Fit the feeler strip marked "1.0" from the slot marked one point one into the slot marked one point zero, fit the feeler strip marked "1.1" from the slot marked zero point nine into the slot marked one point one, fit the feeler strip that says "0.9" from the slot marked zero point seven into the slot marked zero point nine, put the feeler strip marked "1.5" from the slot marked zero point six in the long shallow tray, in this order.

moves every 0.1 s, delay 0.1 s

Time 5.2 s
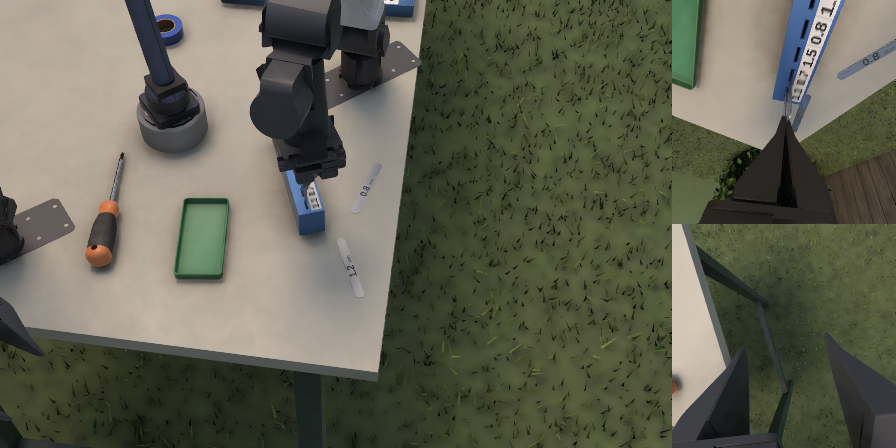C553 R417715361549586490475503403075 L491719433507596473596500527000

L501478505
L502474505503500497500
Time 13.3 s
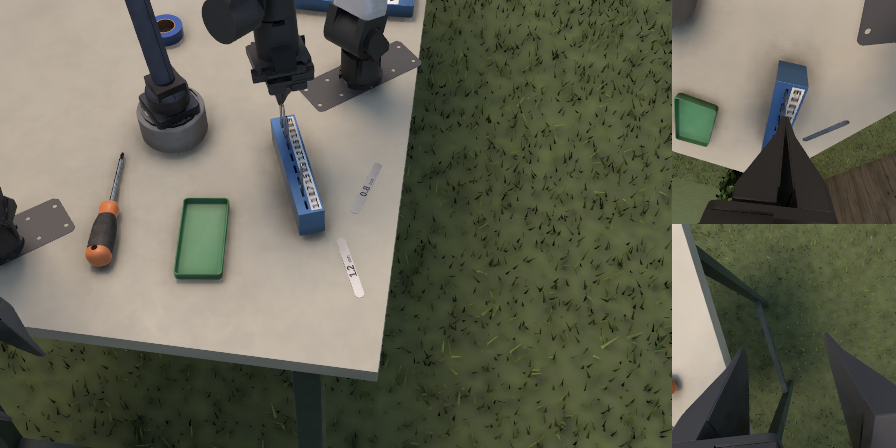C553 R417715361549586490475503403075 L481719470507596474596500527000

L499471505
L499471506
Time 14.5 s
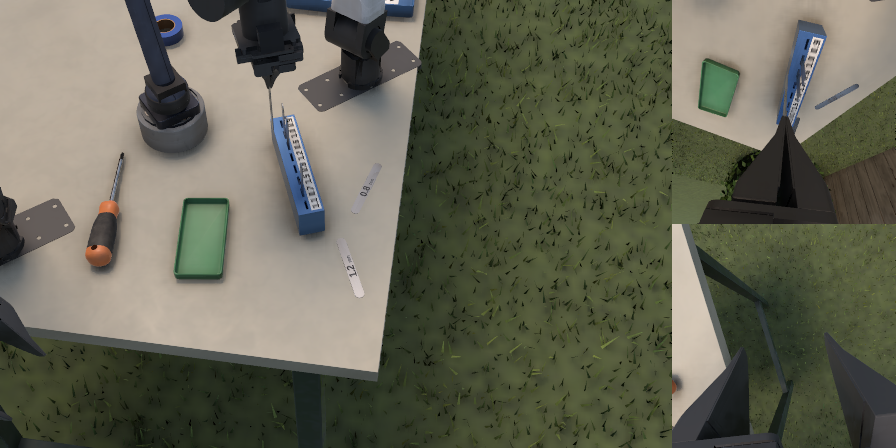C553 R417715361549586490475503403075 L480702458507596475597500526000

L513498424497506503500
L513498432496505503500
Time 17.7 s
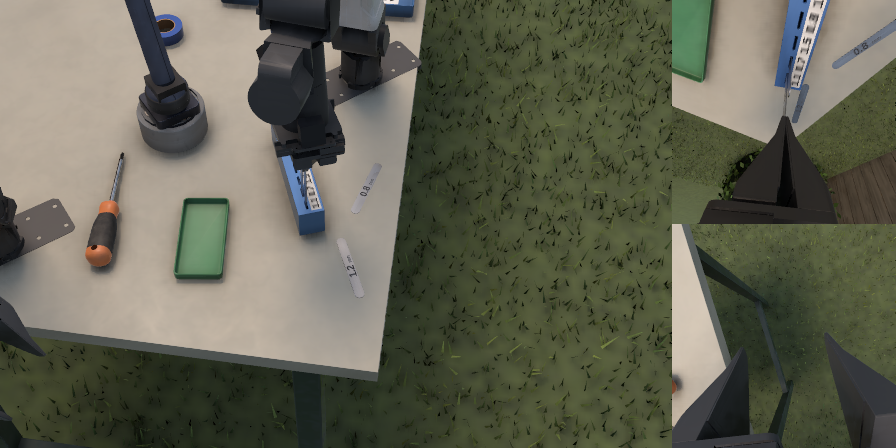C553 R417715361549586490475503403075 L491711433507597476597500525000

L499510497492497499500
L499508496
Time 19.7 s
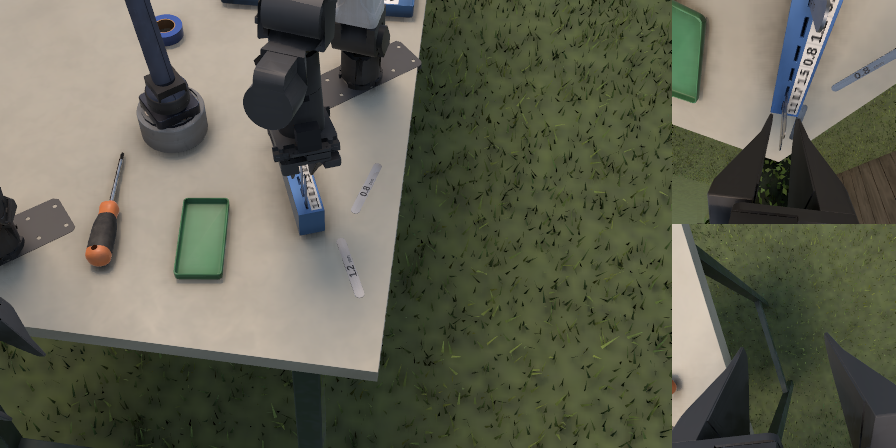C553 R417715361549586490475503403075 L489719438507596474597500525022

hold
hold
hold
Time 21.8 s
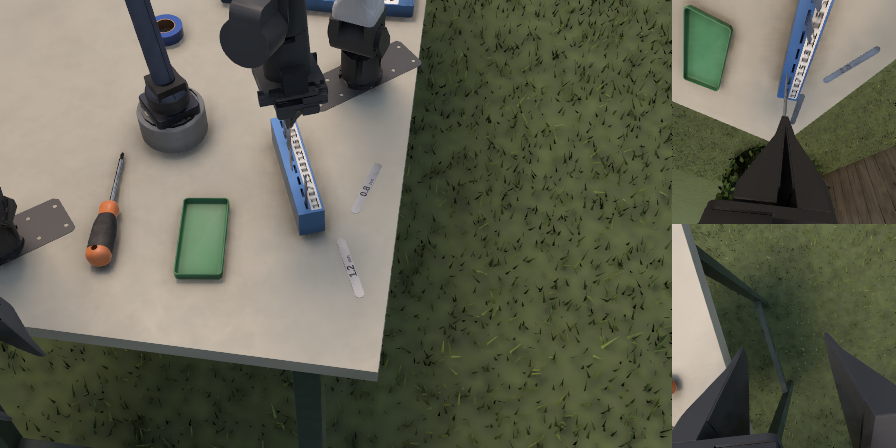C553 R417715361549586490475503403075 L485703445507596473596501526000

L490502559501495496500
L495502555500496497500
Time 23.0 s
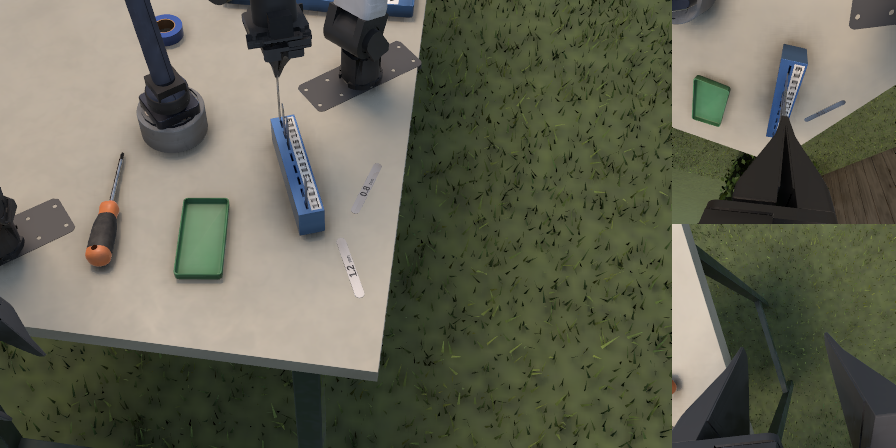C553 R417715361549586490475503403075 L481706470506596471597502525000

L500502498499501499500
L500504499502503498500
hold
L500504499502503497500
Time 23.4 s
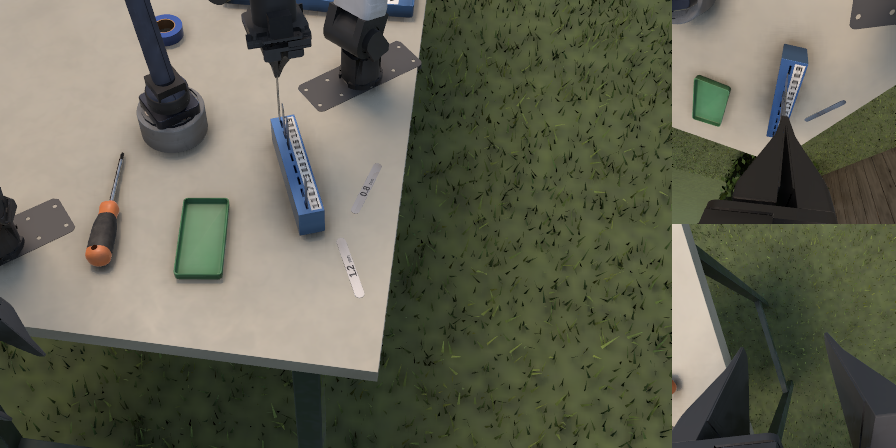C553 R417715361549586490475503403075 L481706470506596471597501525000

L500503499
hold
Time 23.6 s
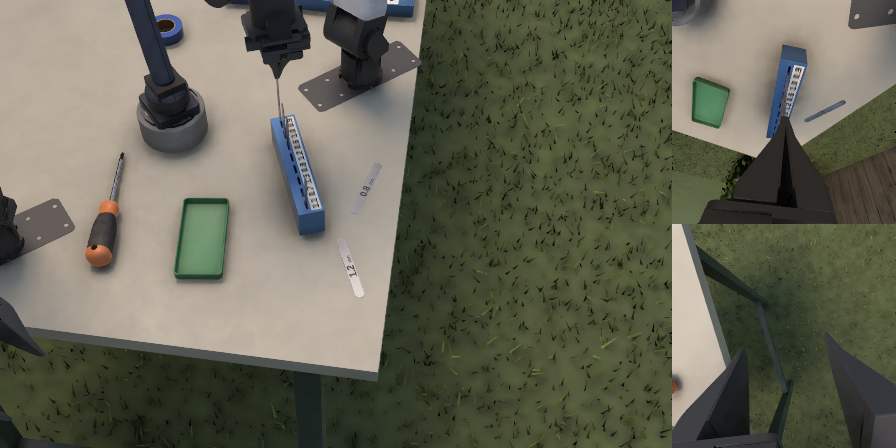C553 R417715361549586490475503403075 L481707470507596472597500524000

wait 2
L500504499502501498500
L499506498503500497500
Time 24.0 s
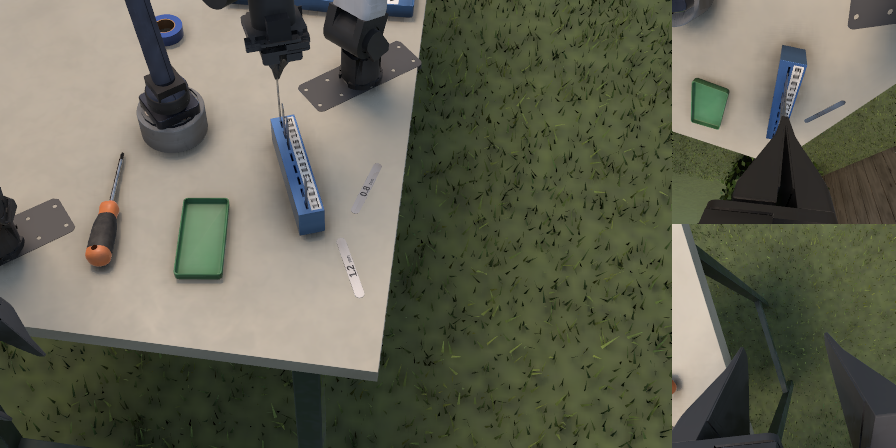C553 R417715361549586490475503403075 L481707470507596472597500524000

L499508498504500496500
L498509498505500496500
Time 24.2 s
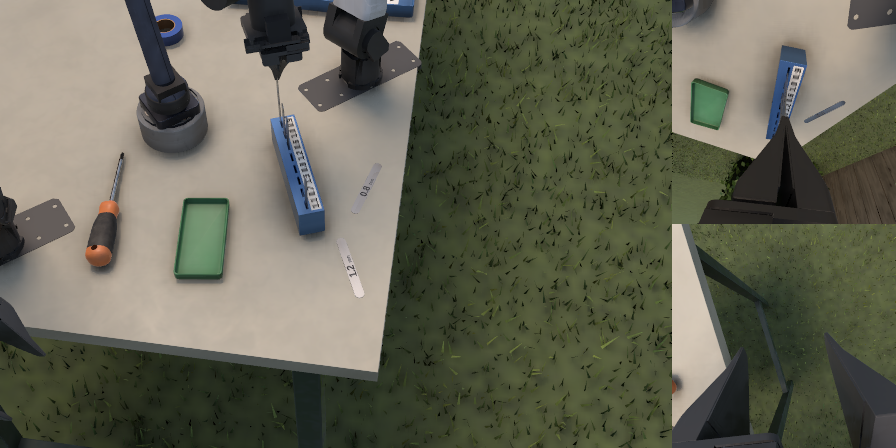C553 R417715361549586490475503403075 L481708470508596473597499524000

L499509498504500496500
L499508499504500497500
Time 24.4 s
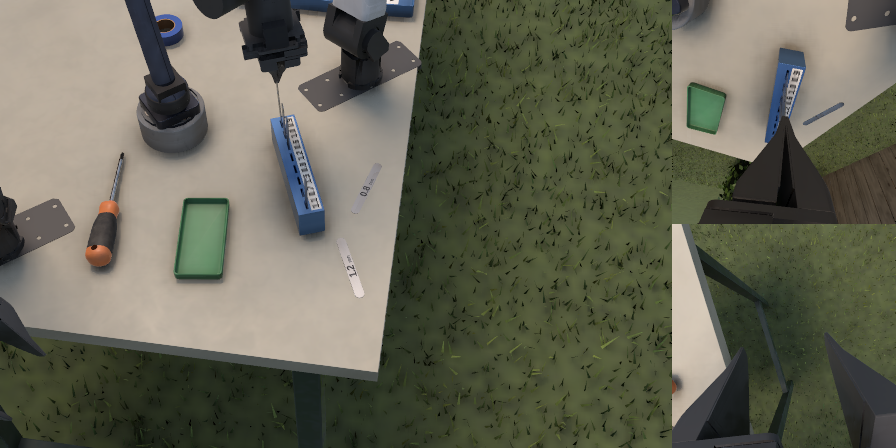C553 R417715361549586490475503403075 L481709470510596476597496524000

L499506499
hold
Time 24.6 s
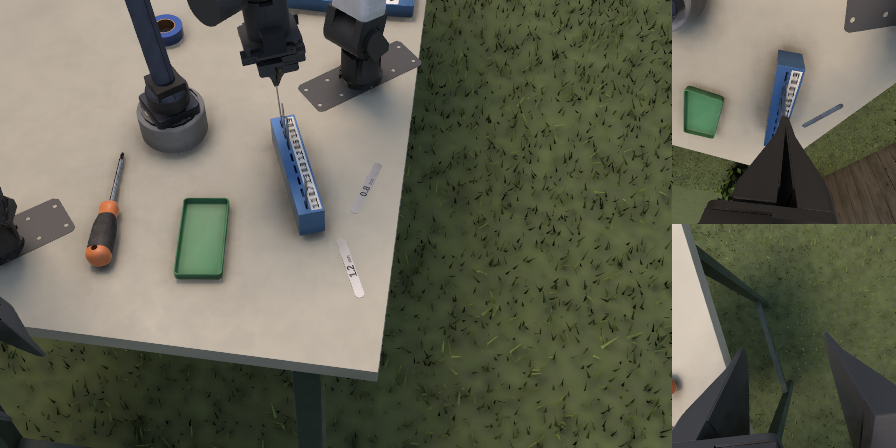C553 R417715361549586490475503403075 L481710470511597477597494524000

hold
hold
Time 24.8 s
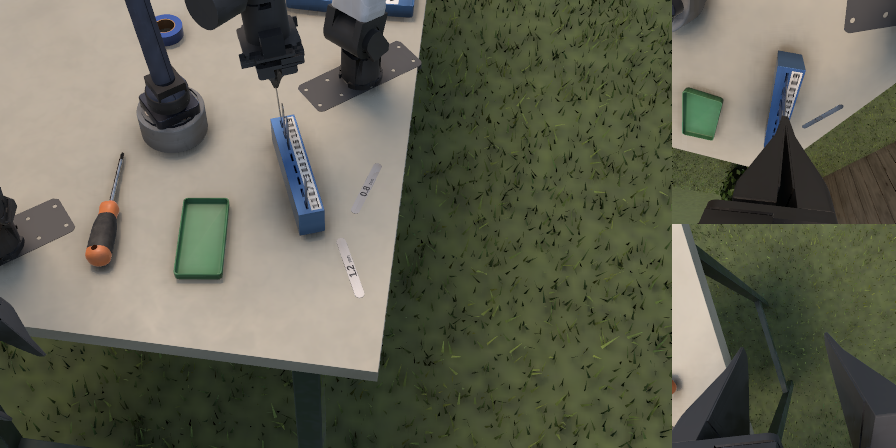C553 R417715361549586490475503403075 L481711470512597478597494524000

L499504499497500503500
L499507498493500506500
L499511499492500507500
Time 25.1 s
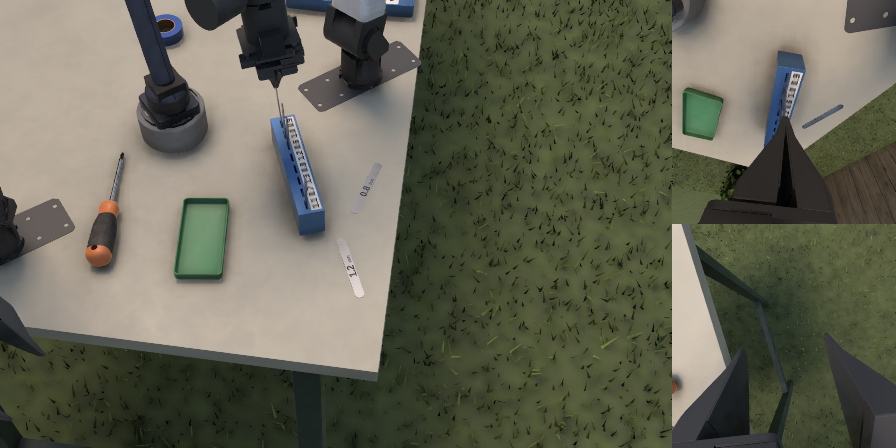C553 R417715361549586490475503403075 L480711470512597478597494524000

L500513499492500507500
L498514498
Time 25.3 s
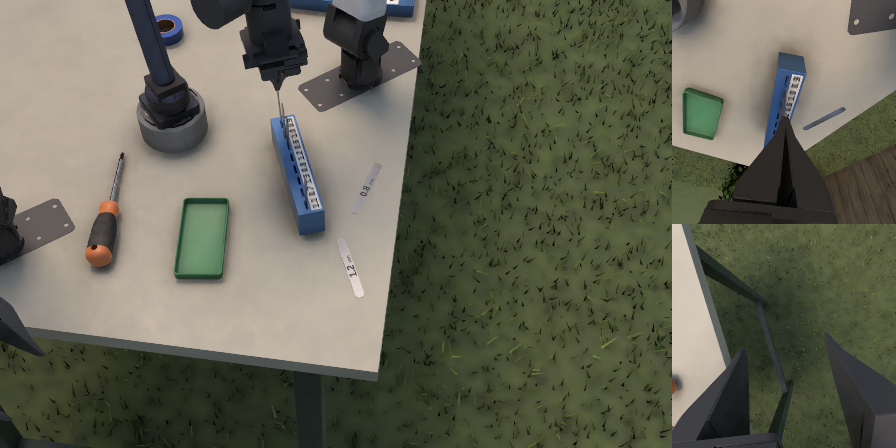C553 R417715361549586490475503403075 L481712470509596474597498525000

L497517497
L497518497
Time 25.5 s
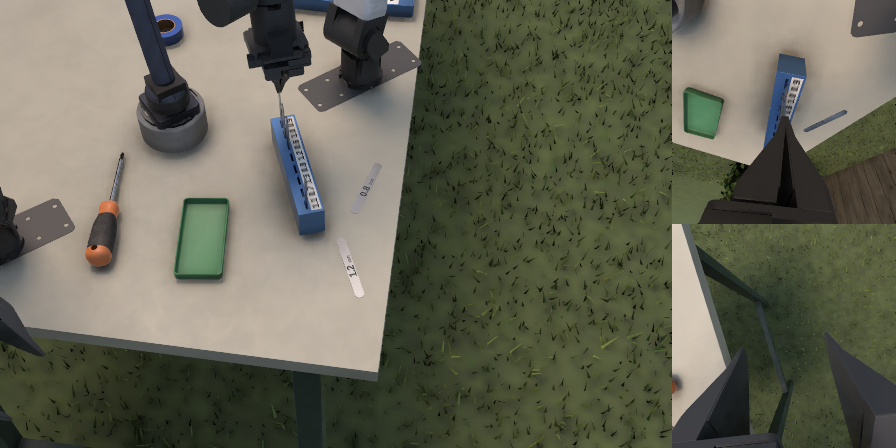C553 R417715361549586490475503403075 L481714471507596473597500525000

L498517498498501502500
L499513499
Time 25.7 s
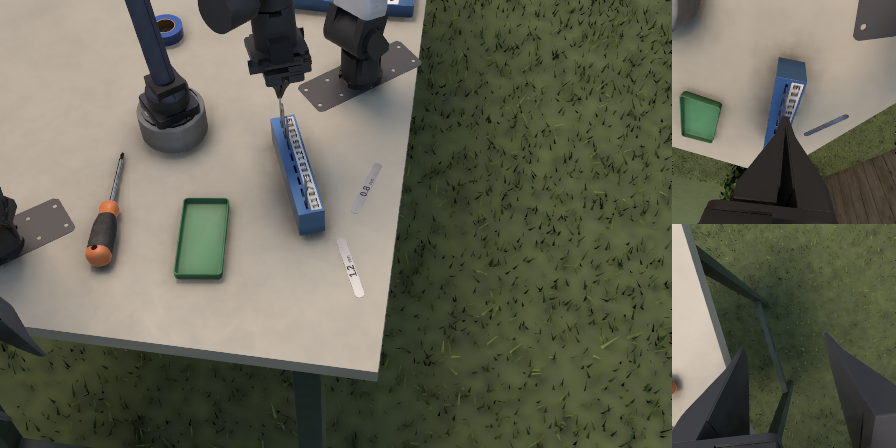C553 R417715361549586490475503403075 L481717471507596473597500525000

L500508500499500501500
hold
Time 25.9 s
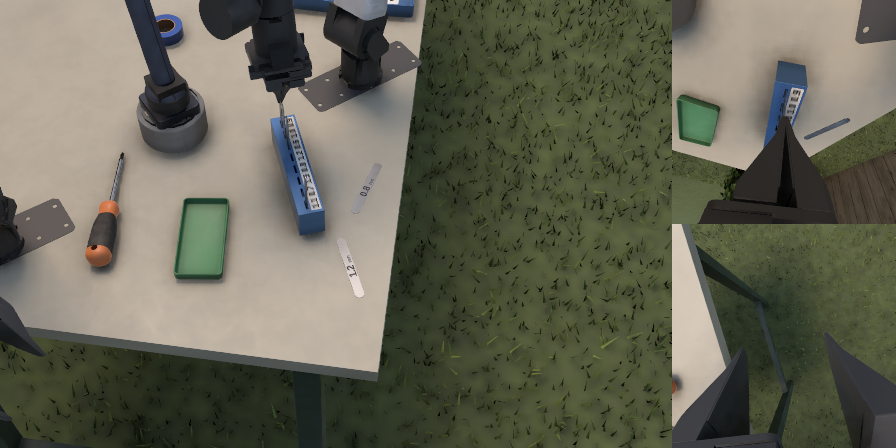C553 R417715361549586490475503403075 L481719471507596472597500525000

hold
L500503500499500501522
hold
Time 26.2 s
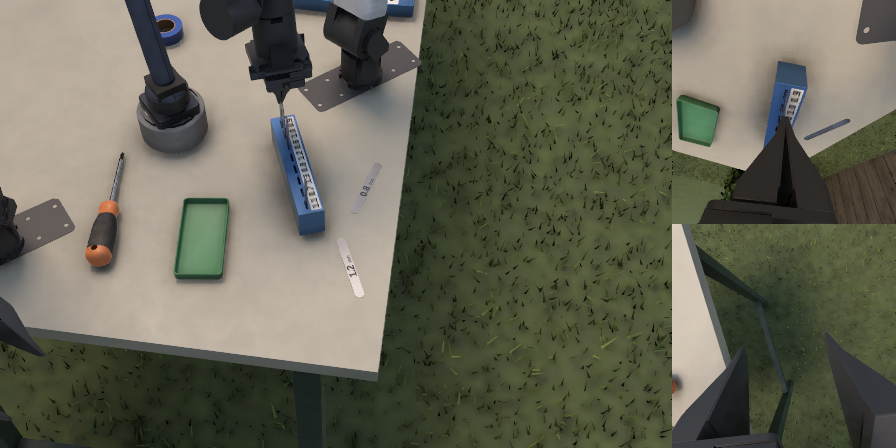C553 R417715361549586490475503403075 L481719471507596472597500525000

hold
hold
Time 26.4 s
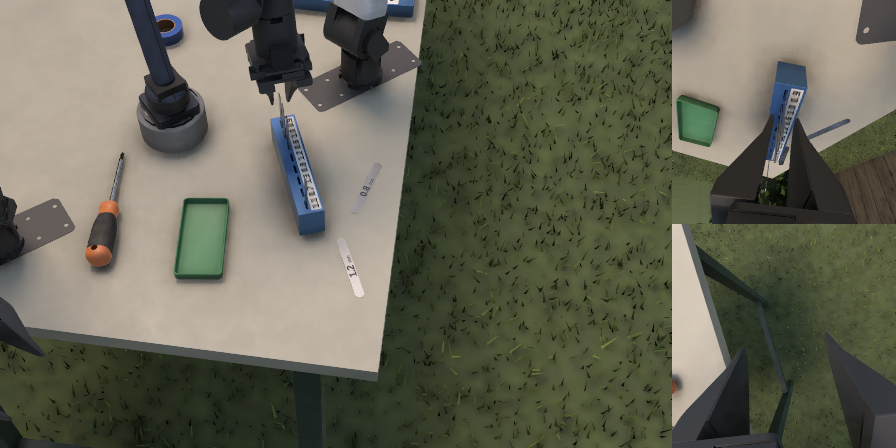C553 R417715361549586490475503403075 L481719471507596472597500525022

L499502498498500501500
L501500493493499499500
L503499486488497497500
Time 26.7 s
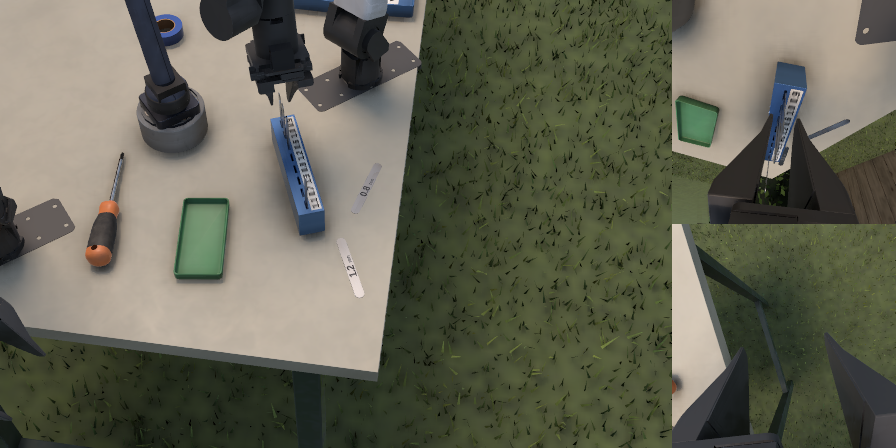C553 R417715361549586490475503403075 L481719471507596472597500525022

L505497480482496495500
L506495476477496494500
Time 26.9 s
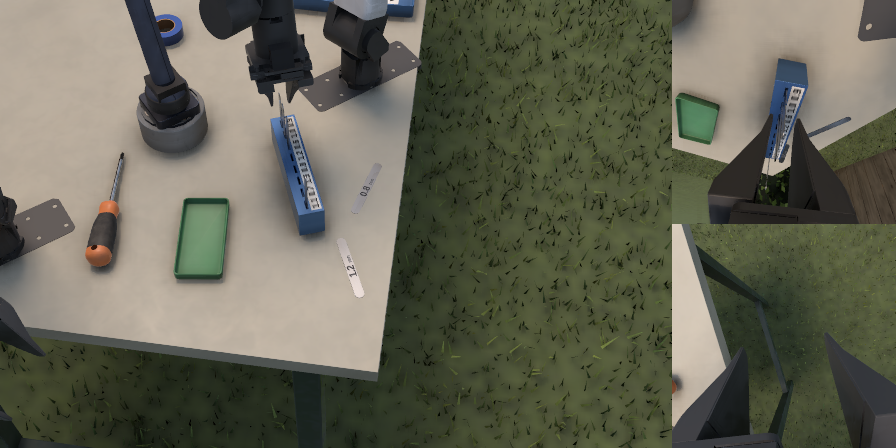C553 R417715361549586490475503403075 L482719470508595469597500525022

L506494473474496494500
L506493472472497494500
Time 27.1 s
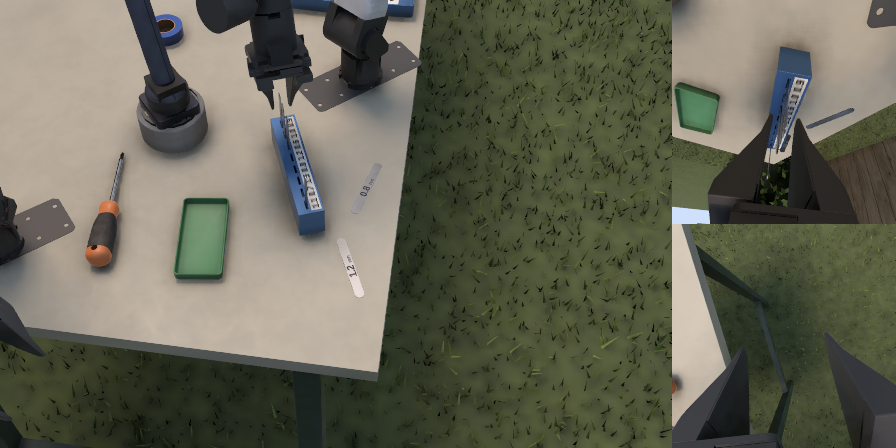C553 R417715361549586490475503403075 L482718467511592461597499525022

L506493472471496494500
L506493472471496495500
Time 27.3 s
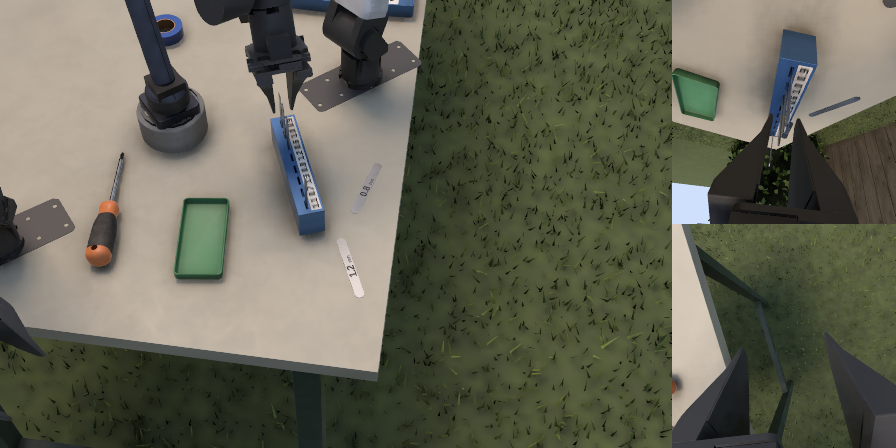C553 R417715361549586490475503403075 L483718464513585449597500525022

L506493474472496496500
L505494477475496498500
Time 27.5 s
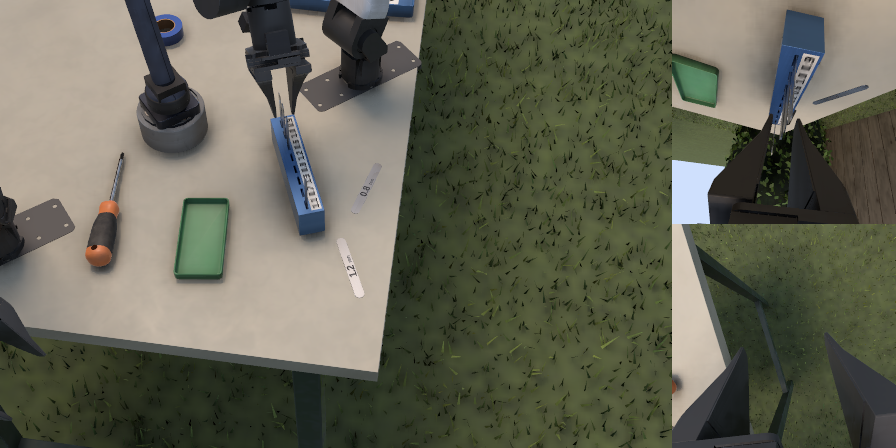C553 R417715361549586490475503403075 L483717462515580442597500525022

L504495482479497499500
L503497486484497500500
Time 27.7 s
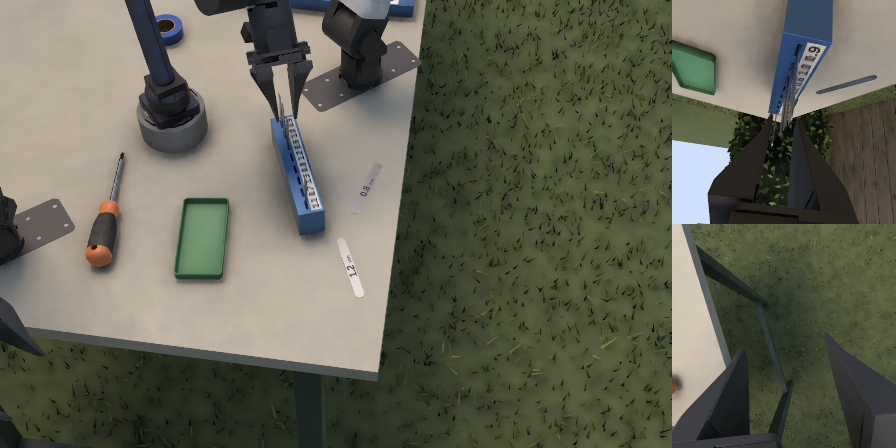C553 R417715361549586490475503403075 L484717460517574435597501525022

L502498491489498500500
L501499494
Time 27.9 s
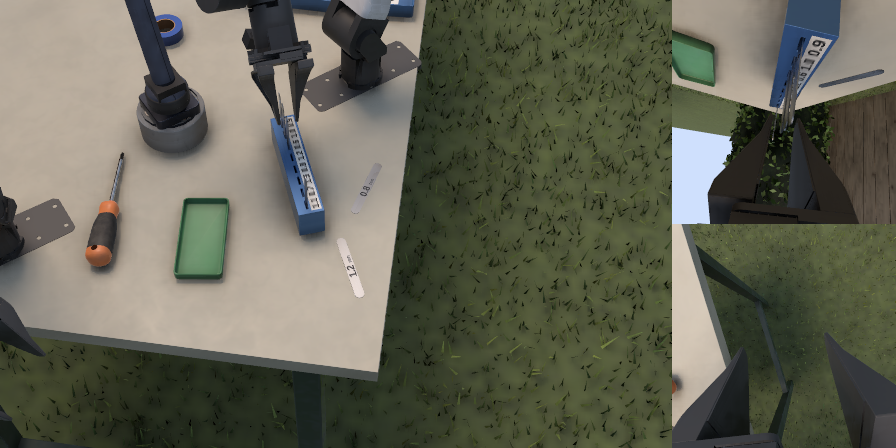C553 R417715361549586490475503403075 L484717459517570430597502526022

hold
hold
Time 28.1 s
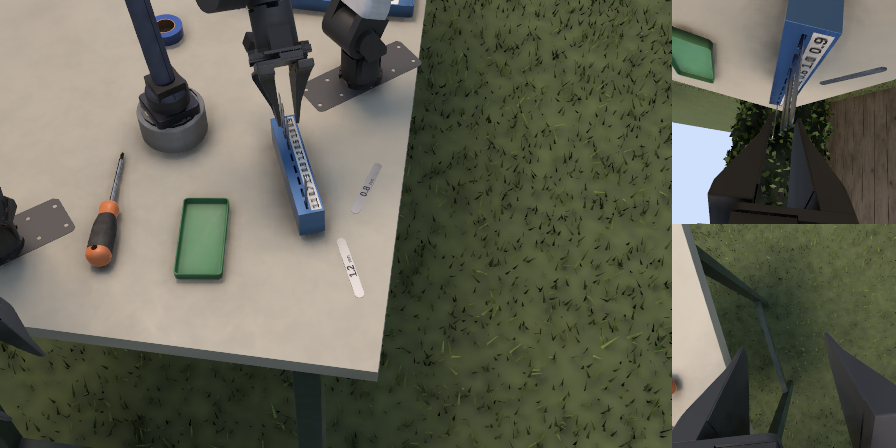C553 R417715361549586490475503403075 L485717458518568429597502526022

hold
hold
L500500498497499501478
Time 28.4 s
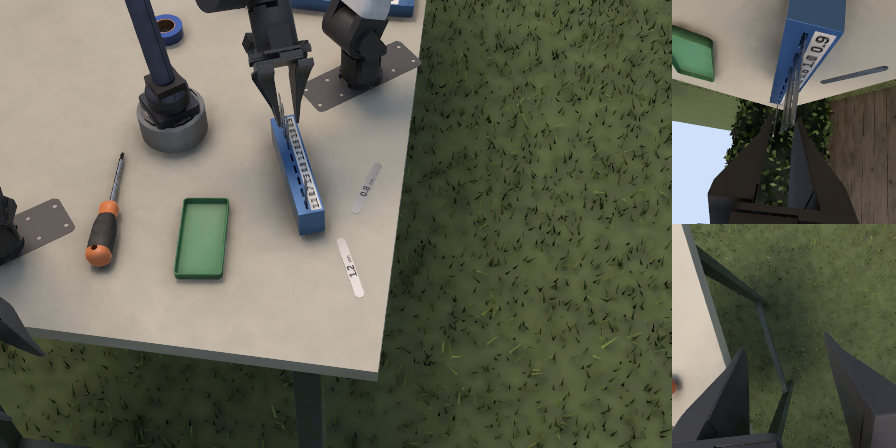C553 R417715361549586490475503403075 L484717458518568429597502526022

hold
hold
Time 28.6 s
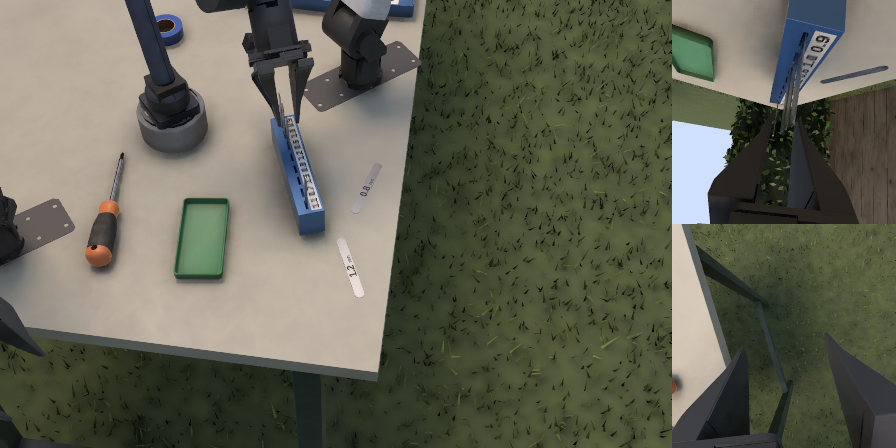C553 R417715361549586490475503403075 L485717458518568429597502526004

hold
L500497501499500500500
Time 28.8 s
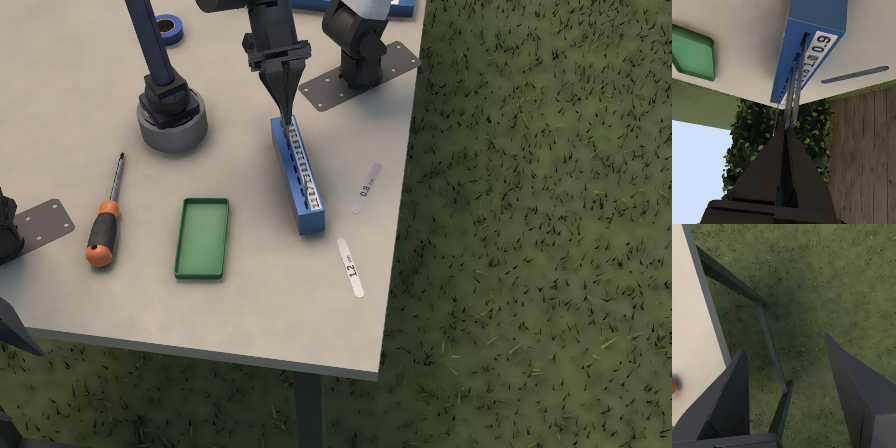C553 R417715361549586490475503403075 L484717458518568428597502526001

L500491504503503498500
L500484506505504497500
L501477507
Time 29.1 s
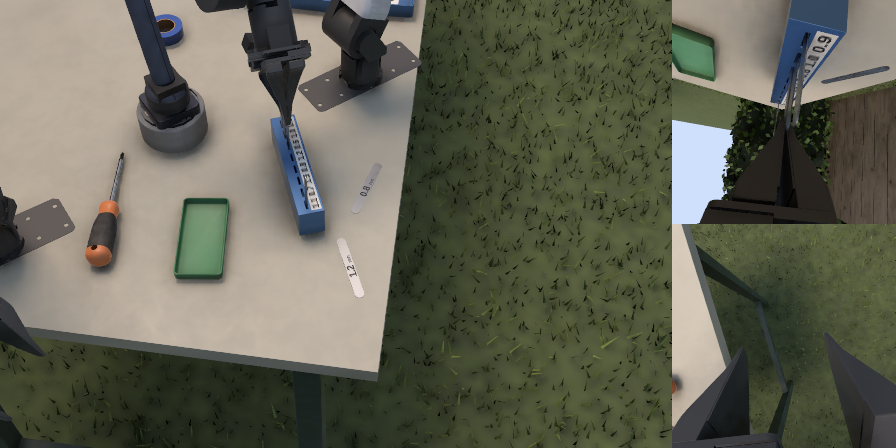C553 R417715361549586490475503403075 L484717458518568428597502526000

L501474506
L501475506504504497500
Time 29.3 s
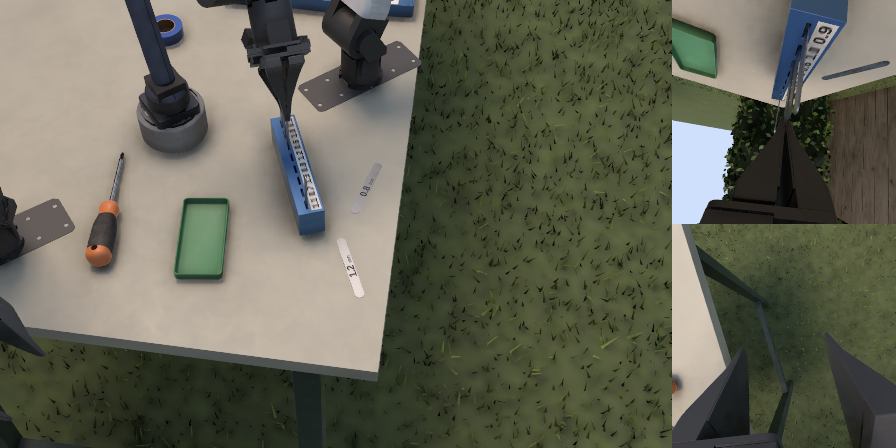C553 R417715361549586490475503403075 L484714458517568429597502525000

L499477504504507496500
L495478500503512493500
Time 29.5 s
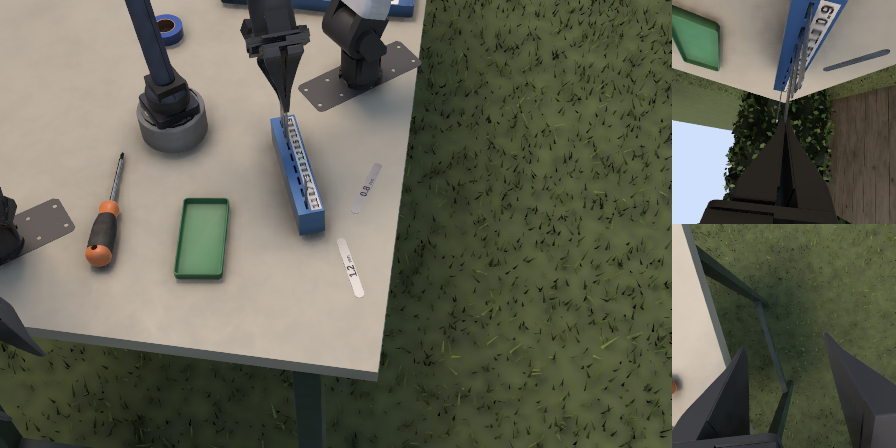C553 R417715361549586490475503403075 L484710458517568429597502525000

L488478494501521489500
L478479486499531485500
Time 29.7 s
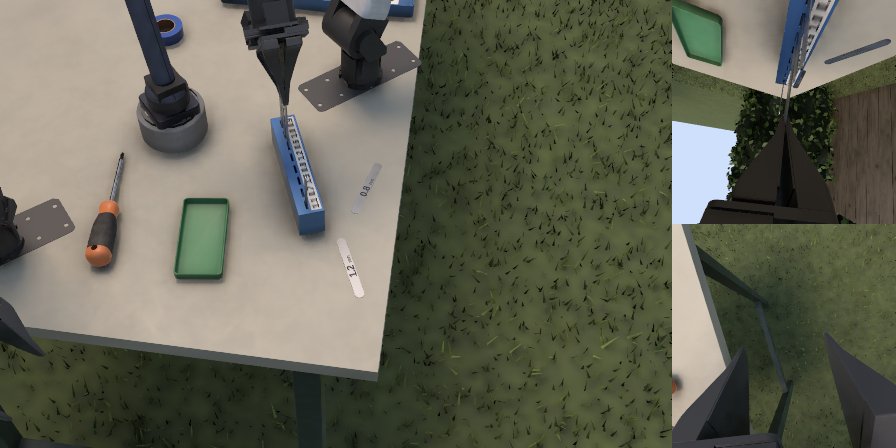C553 R417715361549586490475503403075 L484706458516568428597501523000

L472485480498541480500
L469493475499549475500
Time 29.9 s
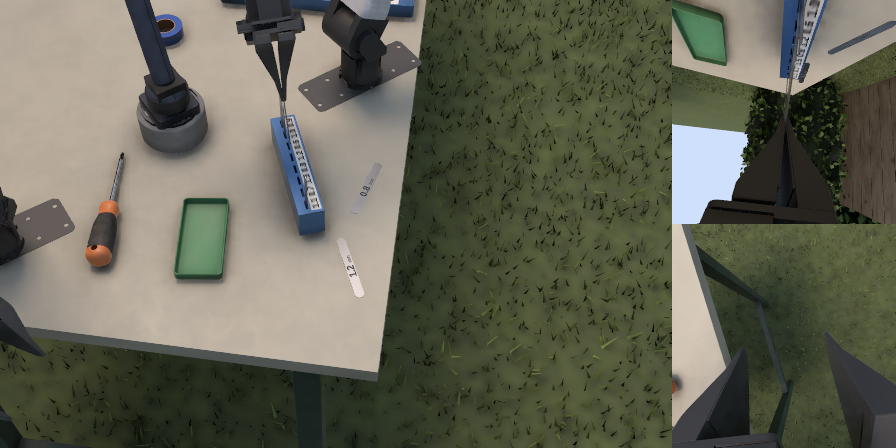C553 R417715361549586490475503403075 L483704457514567427599494514000

L467498472499554473500
L466502471498558472500
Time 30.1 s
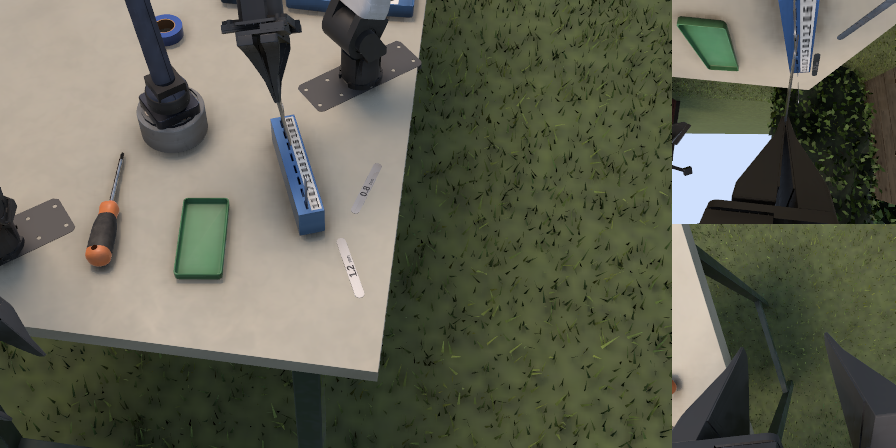C553 R417715361549586490475503403075 L480703454506566425598481490000

L466505472497559472500
L467509473496560472500
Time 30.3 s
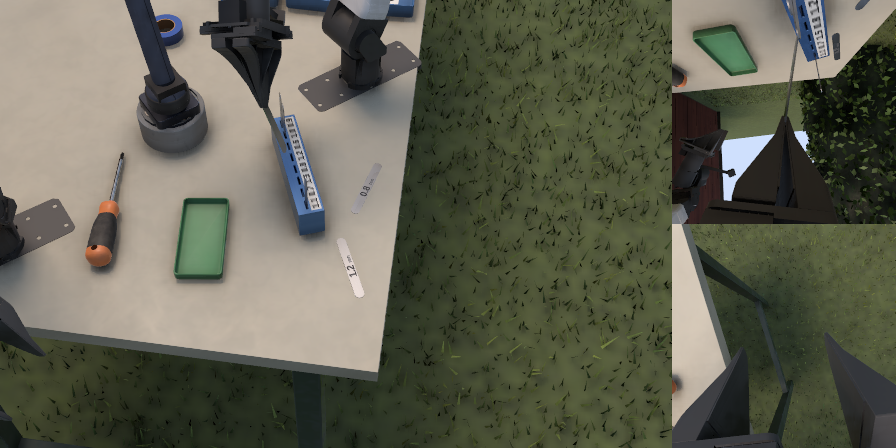C553 R417715361549586490475503403075 L476703451498565424592472473000

L467511474494561473500
L468512474493561474500
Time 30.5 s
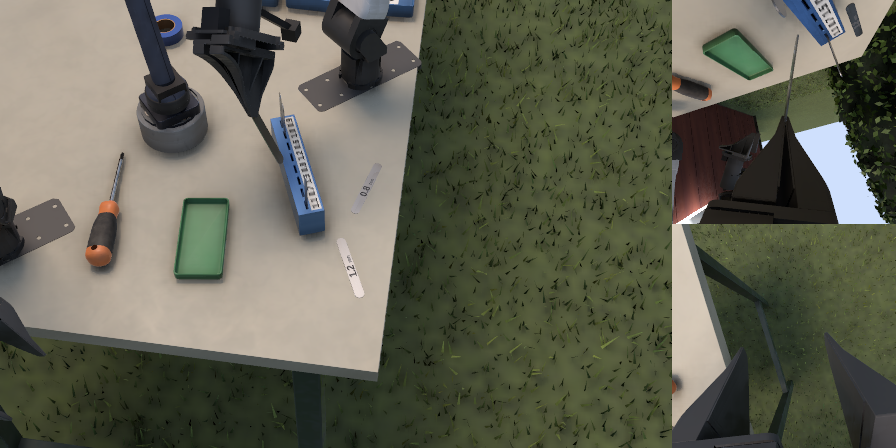C553 R417715361549586490475503403075 L473704448488566426579461452000

L470515476491561474500
L471516477488560474500
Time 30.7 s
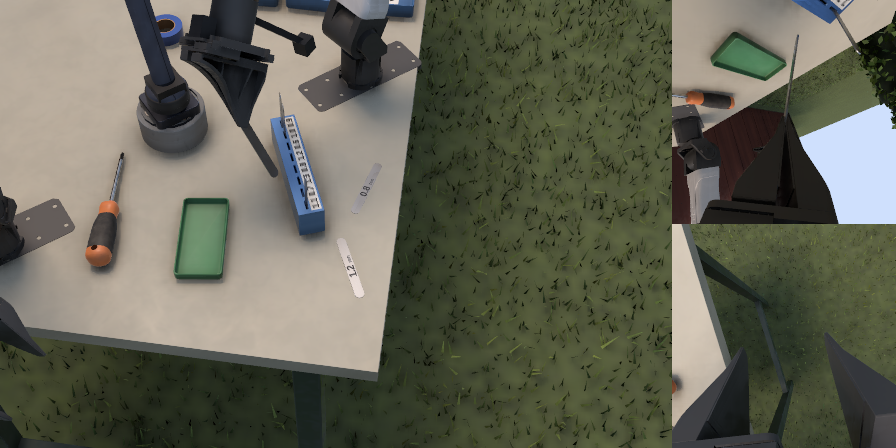C553 R417715361549586490475503403075 L470705445477566429559451435000

L471519479486559473500
L473520481484557471500
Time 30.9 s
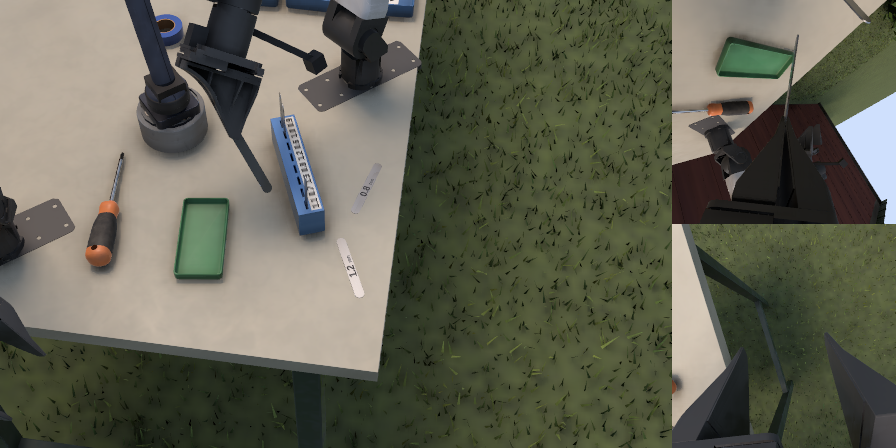C553 R417715361549586490475503403075 L467707442468567434535443425000

L472521483482555470500
L470522486479553469500
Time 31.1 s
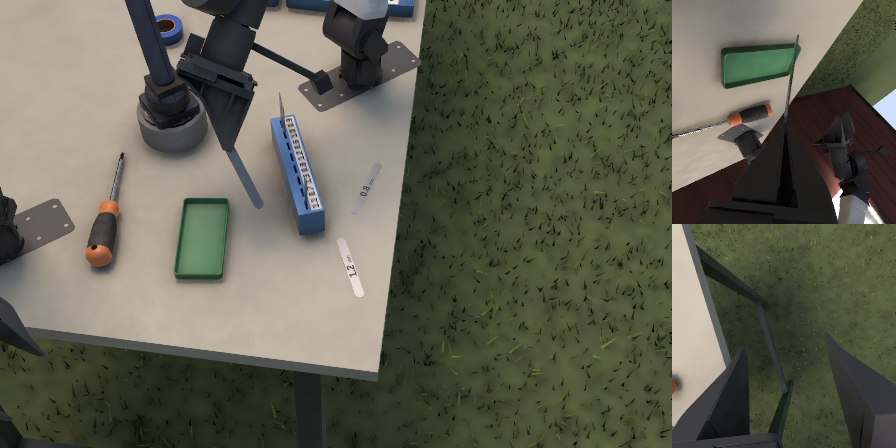C553 R417715361549586490475503403075 L465711440461569439509437423000

L472522487477550466500
L475523486474546464500
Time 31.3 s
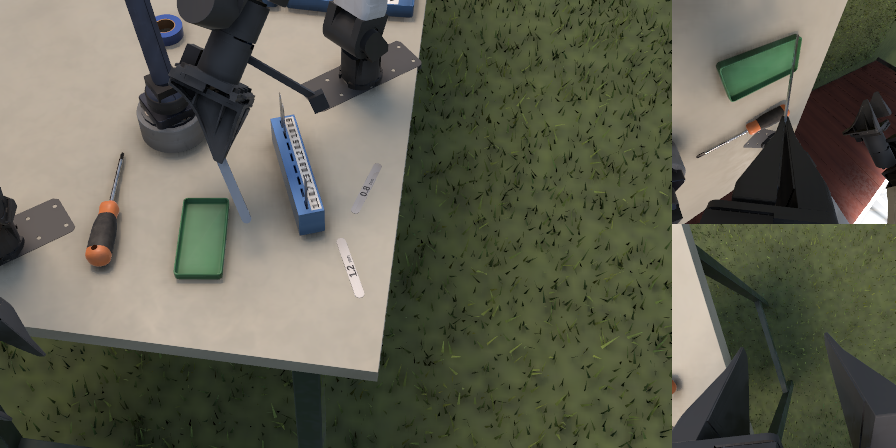C553 R417715361549586490475503403075 L462714438457570443482432429000

L477523487474542463500
L478524490474538465500
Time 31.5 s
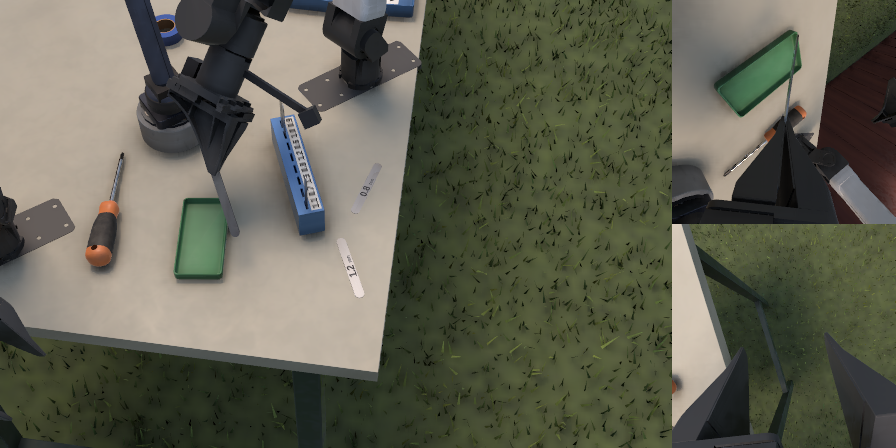C553 R417715361549586490475503403075 L459718437457572446458431442000

L482525493478531470500
L487525496483522477500
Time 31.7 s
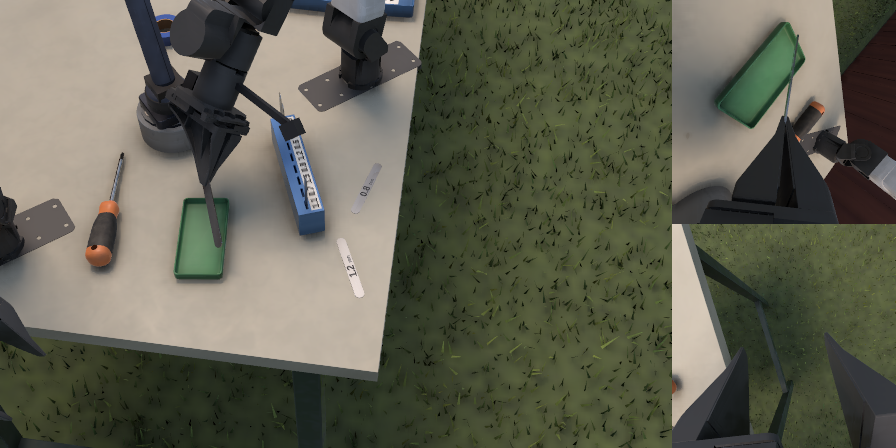C553 R417715361549586490475503403075 L456723436458574447437434458000

L492521498488514484500
L496514498492508491500
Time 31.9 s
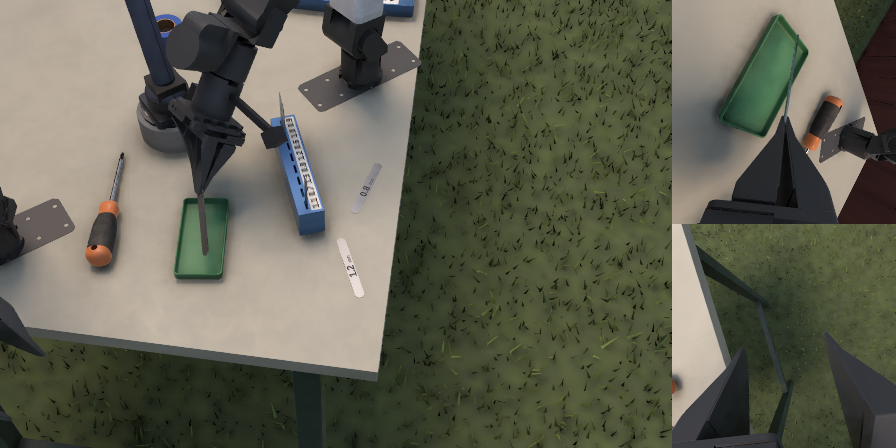C553 R417715361549586490475503403075 L453728436461575447423442474000

L499507498495504495500
hold
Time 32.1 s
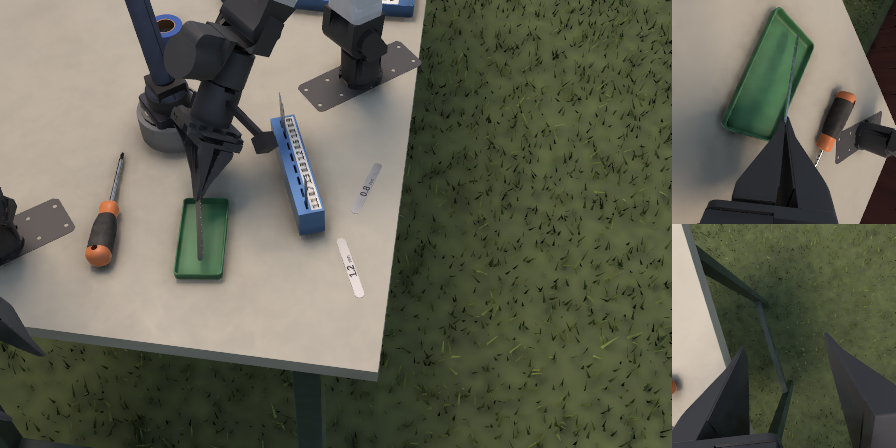C553 R417715361549586490475503403075 L453730436462576447420444478000

hold
hold
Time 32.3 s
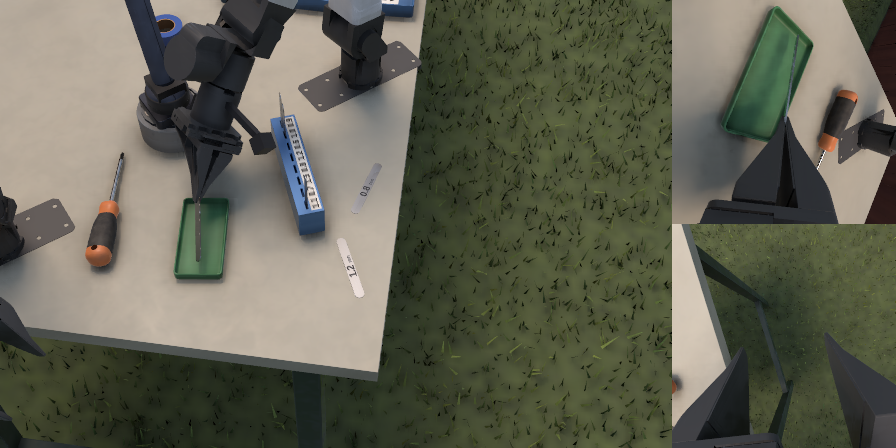C553 R417715361549586490475503403075 L453730436462575446420444479000

L502506497497499499500
L502510495496498500500
